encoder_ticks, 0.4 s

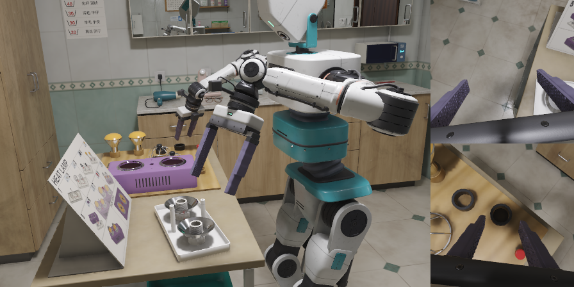R joints 59 96 -79 110 -124 68 91, 372 -603 83, 21 -42 -88, -90 -43 0, 63. L joints 95 77 -79 118 -108 89 59, 490 403 269, 47 17 -87, 34 -94 0, 128. Torso joints 383. Base. Camera 697 1232 625, -24 -92 -30, -96 26 -4
2720,3137,1144,3305,632,2817,3086,63,3133,2921,1147,3386,824,3057,2721,128,383,0,0,2048

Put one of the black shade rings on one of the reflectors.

2712,3123,1137,3284,624,2802,3086,63,3133,2919,1147,3385,823,3058,2721,128,383,0,0,2048
